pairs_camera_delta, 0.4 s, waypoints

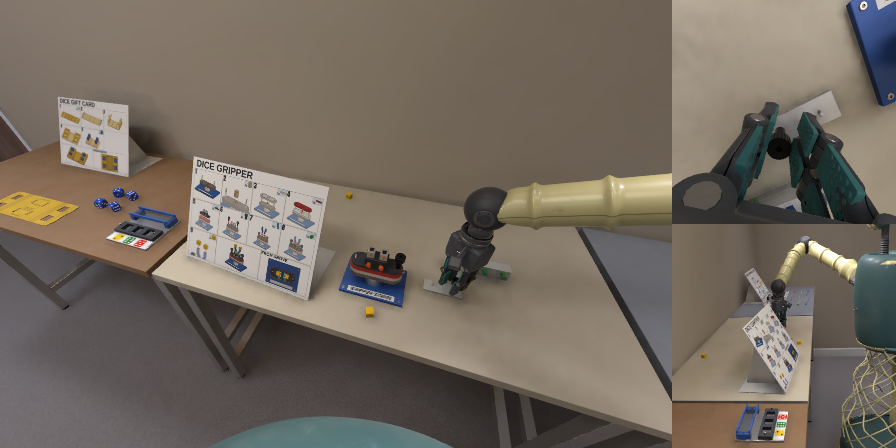R 300 146 672, 0 76 64, -46 -57 68, 24. Base. Camera 605, 0 -76 -65

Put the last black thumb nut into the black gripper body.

position x=-8 y=-41 z=-27 rotation rx=+0.1 ry=-1.7 rz=-1.3 grip=-7 | base forward=+0 left=+0 turn_left=+0.0
